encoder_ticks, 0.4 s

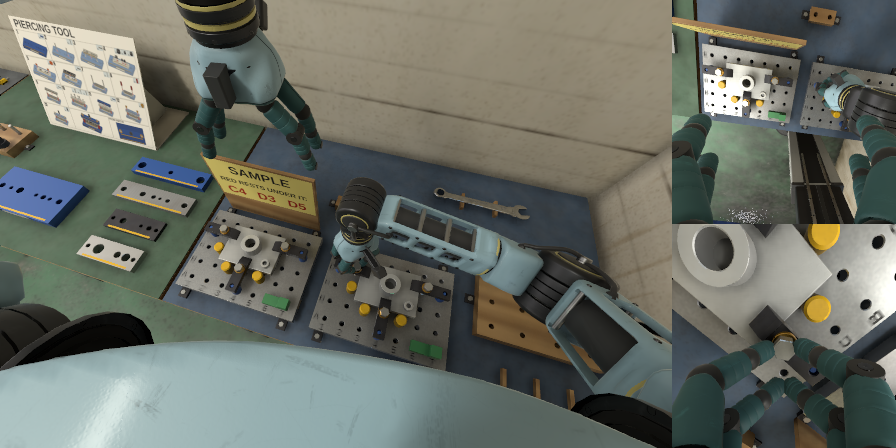R joints 45 17 -76 103 -132 98 131, 353 5 77, 0 0 -100, -61 79 0, 13, tips 17 -14 131, 19 15 131, -19 6 130, -19 -6 130. L joints 116 48 -87 119 116 -100 164, 362 143 396, 0 0 -100, 0 -100 0, 112, tips 19 66 131, 19 -66 131, -19 -66 131, -19 66 131. Torso joints 831. Base. Camera 119 10 653, 48 7 -87, 15 -99 0
2565,2236,1187,3225,548,3164,3535,13,17,-14,131,19,15,131,-19,6,130,-19,-6,130,3365,2595,1060,3405,3371,905,3916,112,19,66,131,19,-66,131,-19,-66,131,-19,66,131,831,0,0,2048

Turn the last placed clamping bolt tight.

2564,2235,1188,3225,547,3165,3539,42,19,-31,130,19,28,131,-19,24,130,-19,-24,131,3365,2595,1060,3404,3371,905,3915,112,19,66,131,19,-66,131,-19,-66,131,-19,66,131,831,0,0,2048
